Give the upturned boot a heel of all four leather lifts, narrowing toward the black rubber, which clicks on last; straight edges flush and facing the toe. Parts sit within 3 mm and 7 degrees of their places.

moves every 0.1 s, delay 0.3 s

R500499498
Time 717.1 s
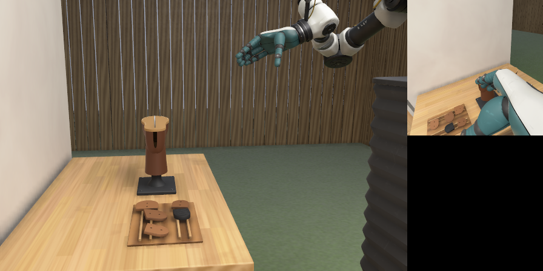C511 R537506535450567445419486556096t515488623i521606624m504606625r487607622l472604602e617499614

hold
Ri501500500r500489501l500498501
Ri502500500m501500500r500458494l502476507
Ri502500500m502500500r502437467l506446496
Rm502500500r503451448l507440468
Rl505463455
Rl501490466
Rl500500486
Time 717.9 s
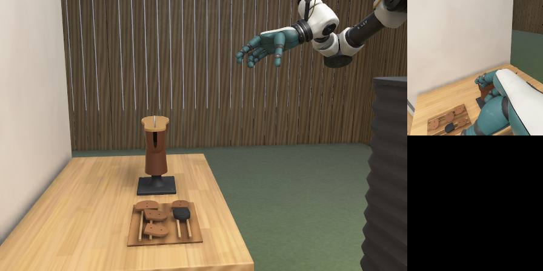C511 R537506535450567445419486556096t515488623i523605624m505606625r487575619l473588608e617499614

Rr500500498l500502495
Rr500501496l500501497 B503501503
B510503509
Rr500500498 B520506518
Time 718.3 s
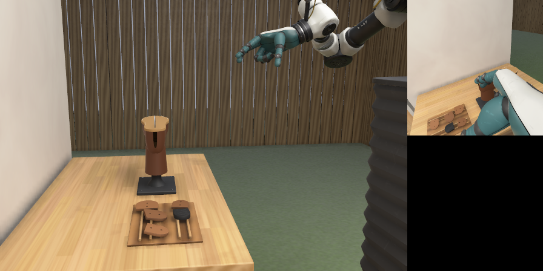C511 R537506535450567445419486556096t515488623i523606624m506606625r490540571l479538564e617499614

Rr500500499 B529509527
B537512535
B542514540
B545515543
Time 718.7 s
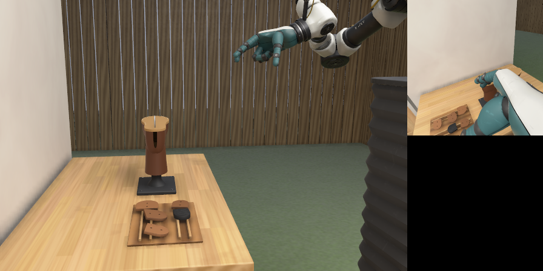C511 R534506530451567444417485554096t515488623i523606624m506606625r490540567l478539560e610500611

B546516544
B544515542
B540514538
B535511533
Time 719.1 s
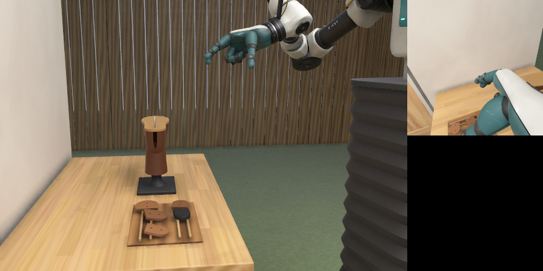C511 R513506507459567439411486544096t515488623i523606624m506606625r490540566l478539560e581501597

B526508525
B517505516
B508503507
hold
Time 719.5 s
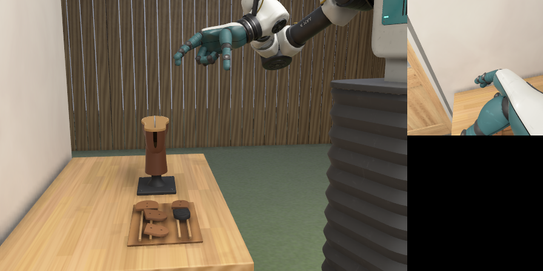C511 R497506482466567434407486534096t515488623i523606624m506606625r490540566l478539560e555499580

hold
hold
hold
hold
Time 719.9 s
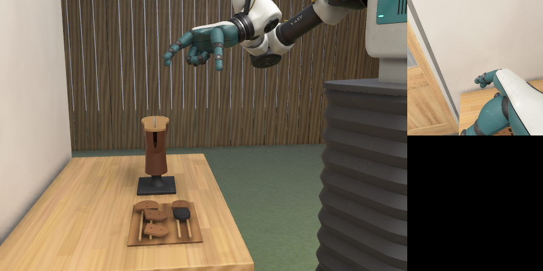C511 R494506475468567433406486531096t515488623i523606624m506606625r490540566l478539560e548498575

hold
hold
hold
R500501500497503497500t500505501i500493501m500494500
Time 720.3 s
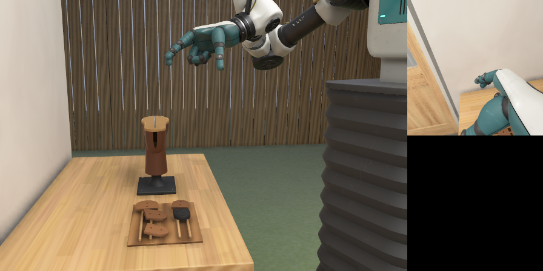C511 R494506476468567433406486531096t515488623i523606624m506606625r490540566l478539560e549499574

R498504501493508493500t500512501i500485501m500488500
R496508503487514487500t500513501i500486501m500488500
R495512505482520483500t500513500i501490500m500488500
R494515507479524480500t500505500i501496500m500495500
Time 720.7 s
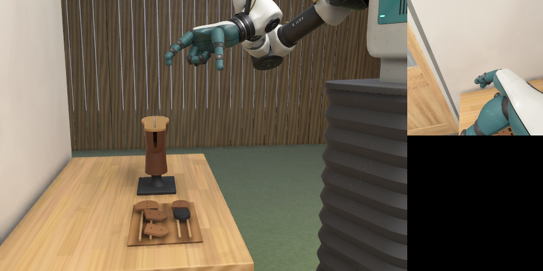C511 R494506476468567433406487532096t515489623i523603625m506605625r490540566l478539560e549500574

R494517508478526479500t500505500i500498500m500495500
R494517508478527479500t500505500m500498500l501500499
R494517508478528479500t500510500i499496500m500496500r500500498l501500498
R495517507479528480500t500503500i500499500m500498500r500500499l501500500
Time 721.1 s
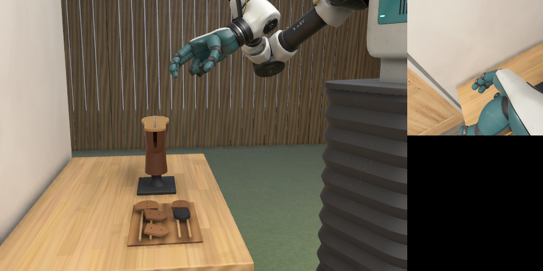C511 R492511478464558427417516554069t515504624i524588626m506590625r490540566l478539560e549505571

R495517507479528480500t500497500m500499500r500500501l500500501
R494517506479528480500r500500501l500500501
R494517506479529480500
R494517506479529480500
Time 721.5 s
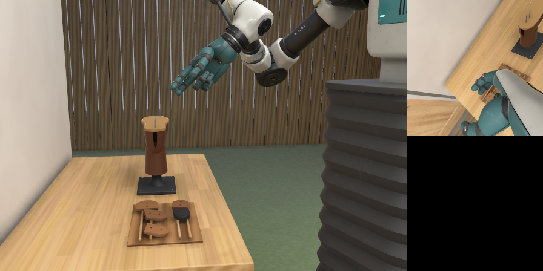C511 R489517481453548426446550568060t515511624i523586626m506587625r490540565l479539559e550512566

R494517506480529481500
R493517506480530481500
R493517505479531481500
R493516505479530482500
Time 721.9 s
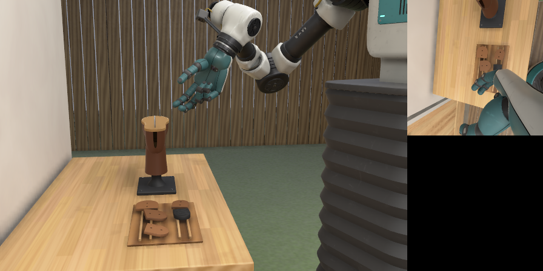C511 R486524485436543436495580559064t515507624i524586626m506586625r490540566l479539560e550516562

R493516505479530482500
R492516506479529482500
R492517506478529483500
R492517506477530483500
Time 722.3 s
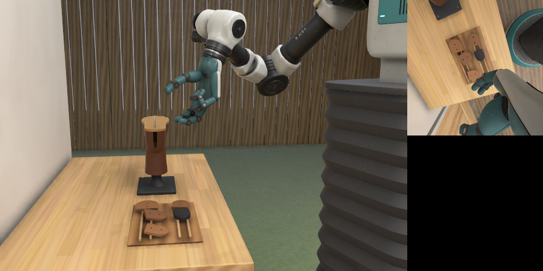C511 R483531488425544451531589533064t515507624i524586626m506586625r490540566l479539560e549517559

R492517505477529484500
R491516505475529485500
R490517506475529487500
R491517506474529488500
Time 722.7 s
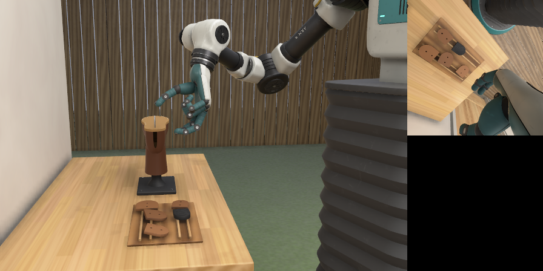C511 R479539491420552470558580483064t515507624i524586626m506586625r490540566l479539560e550516562

R491516506474528489500
R491516506473528490500
R491516506472528491500
R492517506472529493500
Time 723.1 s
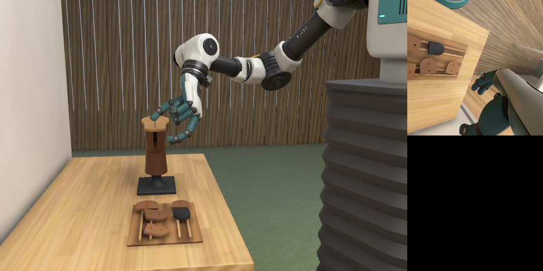C511 R475546494421559483555555437064t515507624i524586626m506586625r490540566l479539560e554514566

R492516507472529494500
R492516507472529495500
R492515506473529496500
R493515506473530497500
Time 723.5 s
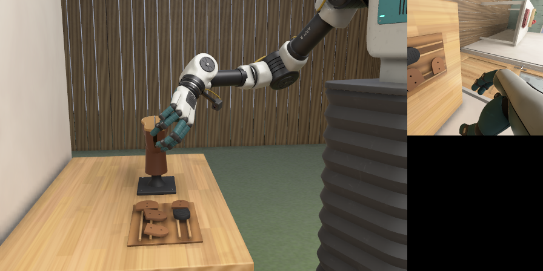C511 R472553497424565490529519406064t515507624i524586626m506586625r490540566l479539560e560514570

R494514506473531497500
R494514506474531497500
R494513505474531497500
R494512504475532498500
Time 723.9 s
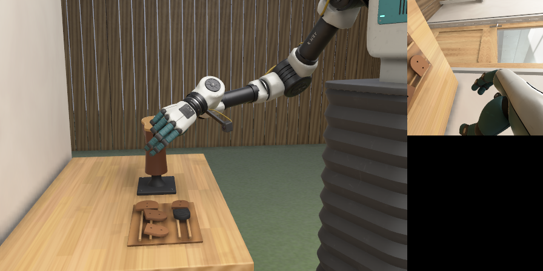C511 R469559500426567494494485401064t515507624i524586626m506586625r490540566l479539560e569520568

R495512505475533498500
R495511504476533498500
R494511504477533497500
R494511504478533497500
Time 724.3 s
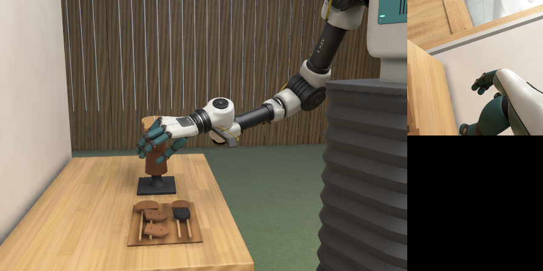C511 R466566504428570501451451428064t515507624i524586626m506586625r490540566l479539560e579531559

R494511504479534496500
R494511504480535495500
R494511504480535494500
R494511504481535493500
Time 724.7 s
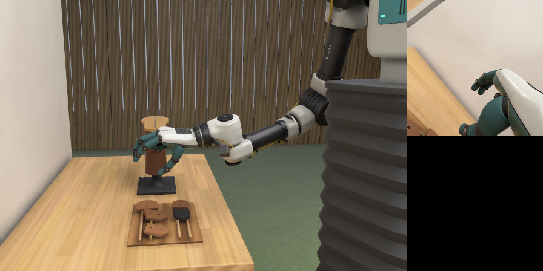C511 R464572508434575509426438475064t515507624i524586626m506586625r490540566l479539560e584539543

R494510504482536492500
R494510504483536491500
R494510504484535489500
R494511503484535487500
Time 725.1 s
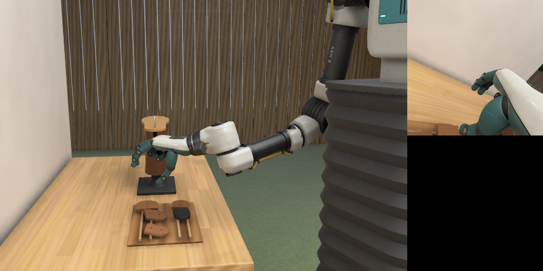C511 R463578511446583515422444529064t515507624i524586626m506586625r490540566l479539560e581544525

R494512503485535486500
R494510504485535485500
R494507506486534484500
R495507506488530485500
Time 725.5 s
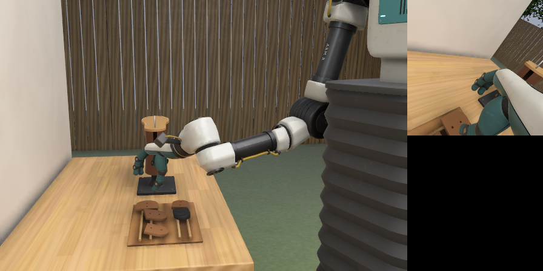C511 R462584513467593516441467574064t515507624i524586626m506586625r490540566l479539560e569542512

R496509505490524487500
R499512502494514491500
R500512500497506496500
R502508500
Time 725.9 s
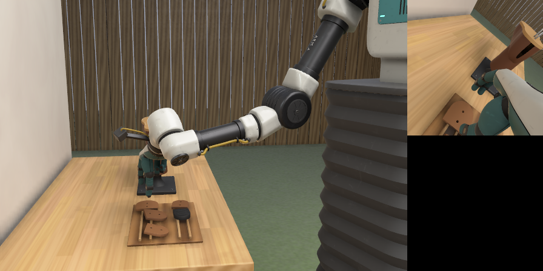C511 R461590515492599506476492597064t515507624i524586626m506586625r490540566l479539560e549533504

R501502499
hold
hold
hold
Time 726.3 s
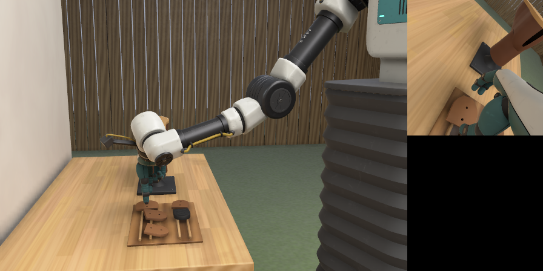C511 R460595516501600501489499599064t515507624i524586626m506586625r490540566l479539560e541527502

hold
hold
R501496500
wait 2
R502498499
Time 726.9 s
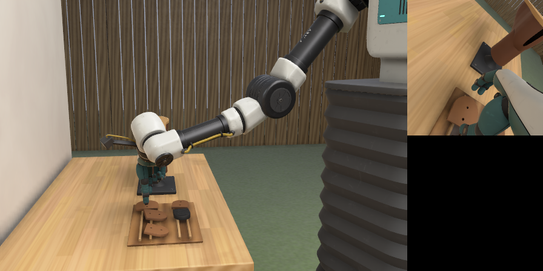C511 R460595516500600501489499599064t515507624i524586626m506586625r490540566l479539560e541527502

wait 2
R501499500t500499500i500501500m500501500
R502501500
R502503499
R503504499
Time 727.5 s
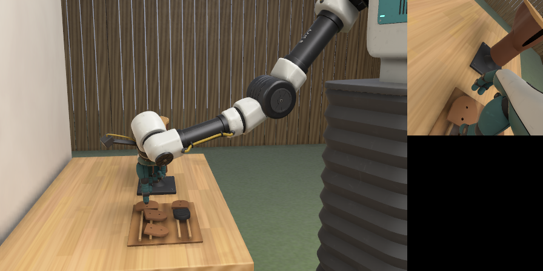C511 R460595516500600501489499599064t515507624i524586626m506586625r490540566l479539560e541527502

R502504499
R502504500
R501504499
R501504499
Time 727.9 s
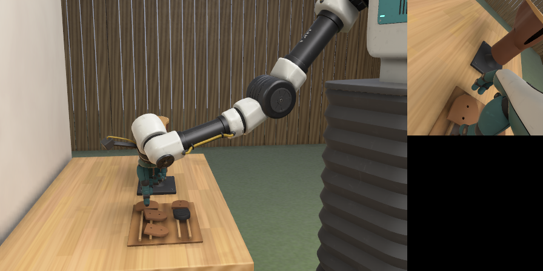C511 R461596516500600501489499599066t515506624i524587626m506587625r490540566l479539560e541527502

R501503500
R501500502
R501498504
R501498505
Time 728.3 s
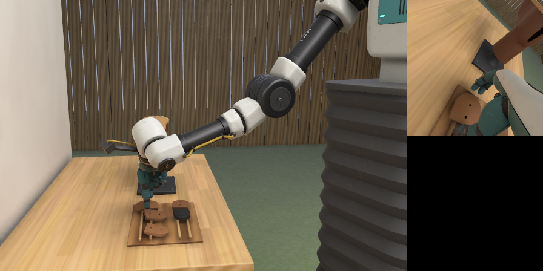C511 R461599515500600501489499599066t515506624i524587626m506587625r490540566l479539560e540527501

hold
hold
hold
hold
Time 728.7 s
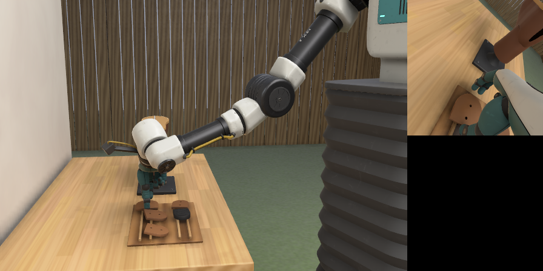C511 R461599517500600501489499599066t515506624i524587626m506587625r490540566l479539560e540527502

R501500499501500501500
R501501497
R502502496
R501502497
hold
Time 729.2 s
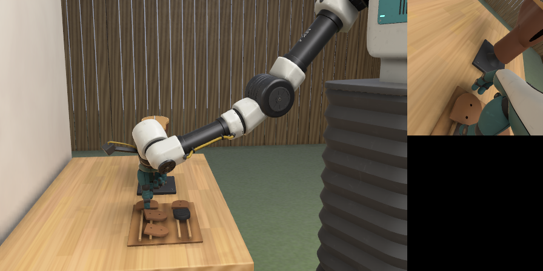C511 R461600517500600502489498599066t515506624i524587626m506587625r490540566l479539560e540527502

hold
hold
Rt500504500i500497500m500496500
R502499500t500505500i500496500m500495500
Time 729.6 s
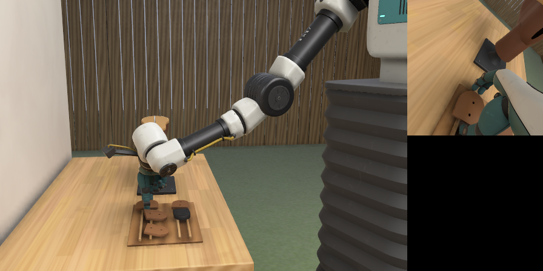C511 R461601516499600502489498599066t515506624i524587626m506587625r490540566l479539560e540526501

Rt500505500i500496500m500495500
Rt500505500i500496500m500495500
Rt500499500i500495500m500499500
Rt500501500i500500499
Rt500507500i500499500m500497500r500500499l500500499
Rt501514499i500497500m500494499r500500497l500500497
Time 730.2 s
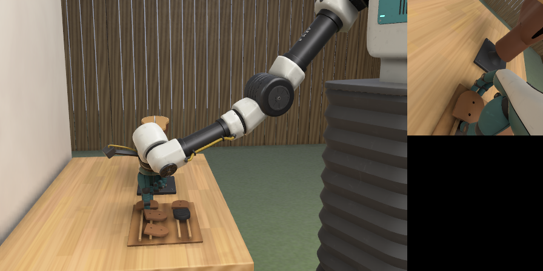C511 R461601516499600502489498599057t515510624i524583626m506582626r490540566l479539560e540526501

Rt501516499i499494500m500493499l501500497
R501494500i499493499m500492498r500500497
R501487500i499491499m500491498r500500497l501501498
R500476500501498502500r500500497l500500498
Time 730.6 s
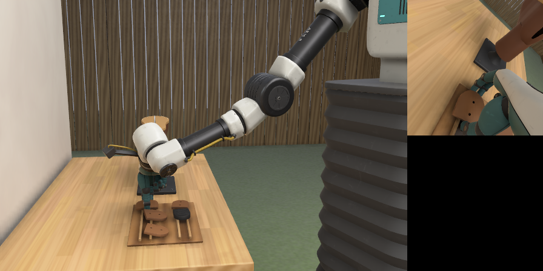C511 R461601516499600502489498599056t515512624i524583626m506582626r490540564l479539558e540526501

R500466499502494506500t500515498r500500497l500500498
R498463500505487512500i499493500r500500497l500500498
R496462500508479518500
R495462500511473521500r500501498l500501498
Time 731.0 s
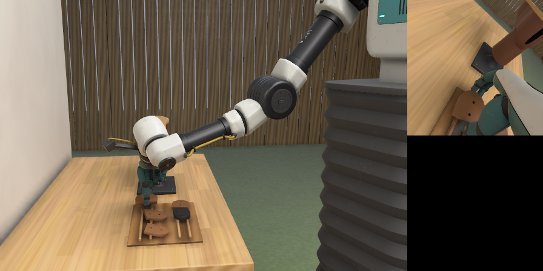C511 R460595516498600502487497599055t515511625i524581625m506581625r490540561l479540555e542528502

R494460500511471522500
R492458500512469521500
R491458501513469519500t501515498r499501498l500501499
R491458500515468516500
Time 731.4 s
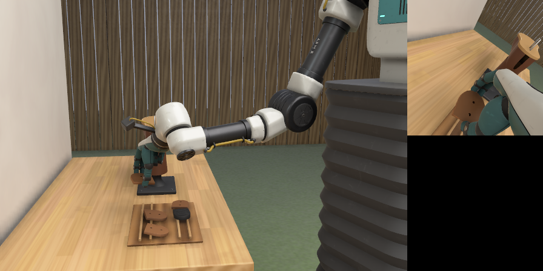C511 R458581517473596509462481590055t515512624i523582626m506581625r491541558l479540553e556537509

R491458500516467513500
R491458500518468510500r500502499
R491459500520468508500
R491461500522469506500
